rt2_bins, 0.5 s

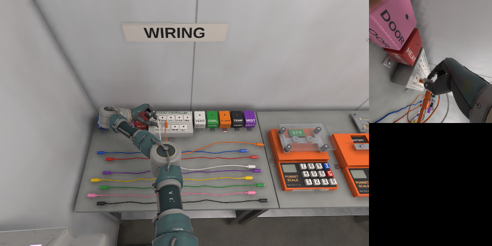R 656 -64 88, -21 -78 -59, 96 -26 0, 2, tips 18 35 125, 16 59 125, 7 45 62, -10 43 56, -22 42 51. Base. Camera 114 -176 910, 54 -2 -84, -2 -100 1

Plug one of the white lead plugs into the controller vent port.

0 128 129 121 126 131 130 255 128 128 128 128 128 128 128 128 128 128 128 128 128 128 128 128 128 128
